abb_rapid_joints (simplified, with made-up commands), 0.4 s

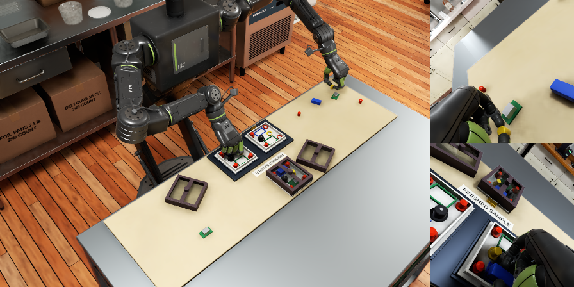R joints 88 34 -102 128 -134 84 -81, 405 -74 33, -4 0 -100, 100 2 -4, 8, tips 19 30 107, 18 62 109, 6 44 64, -10 42 58, -22 41 52. L joints 66 97 -82 109 74 -39 21, 410 485 31, 0 1 -100, -100 -1 0, 2, tips 18 -34 106, 18 -58 108, 7 -43 66, -10 -40 59, -21 -40 53. Torso joints 439. Base. Camera 1146 -780 1122, -53 45 -72, 65 76 0
T_ROB_R: MoveAbsJ [88.0,34.4,-102.2,128.3,-134.5,84.4,-81.5], v10, fine, tool0;
T_ROB_R: g_MoveTo 7.7;
T_ROB_R: Set_thumb [18.8,30.2,106.7];
T_ROB_R: Set_index [18.4,61.5,108.6];
T_ROB_R: Set_middle [6.4,44.3,64.3];
T_ROB_R: Set_ring [-10.4,41.9,57.7];
T_ROB_R: Set_little [-21.7,41.5,52.1];
T_ROB_L: MoveAbsJ [66.1,96.8,-81.9,108.7,74.2,-38.7,20.7], v10, fine, tool0;
T_ROB_L: g_MoveTo 1.9;
T_ROB_L: Set_thumb [18.3,-33.5,106.1];
T_ROB_L: Set_index [18.3,-57.6,108.3];
T_ROB_L: Set_middle [6.8,-43.4,65.8];
T_ROB_L: Set_ring [-9.5,-40.4,58.9];
T_ROB_L: Set_little [-21.4,-40.4,53.4];
Set_torso [439.2];
Set_base [0.0,0.0,0.0];

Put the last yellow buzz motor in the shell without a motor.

T_ROB_R: MoveAbsJ [88.9,34.8,-101.5,128.5,-133.1,84.6,-82.2], v20, fine, tool0;
T_ROB_R: g_MoveTo 14.7;
T_ROB_R: Set_thumb [18.8,25.3,106.7];
T_ROB_R: Set_index [18.3,65.7,108.6];
T_ROB_R: Set_middle [6.5,43.9,64.5];
T_ROB_R: Set_ring [-10.5,42.1,57.6];
T_ROB_R: Set_little [-21.3,41.1,52.3];
T_ROB_L: MoveAbsJ [66.7,91.1,-78.0,122.9,56.4,-52.6,43.5], v300, fine, tool0;
T_ROB_L: g_MoveTo 0.5;
T_ROB_L: Set_thumb [18.5,-35.7,104.7];
T_ROB_L: Set_index [18.8,-52.7,106.2];
T_ROB_L: Set_middle [6.8,-44.4,64.8];
T_ROB_L: Set_ring [-10.5,-41.4,57.9];
T_ROB_L: Set_little [-21.1,-40.6,53.1];
Set_base [0.1,0.0,0.0];
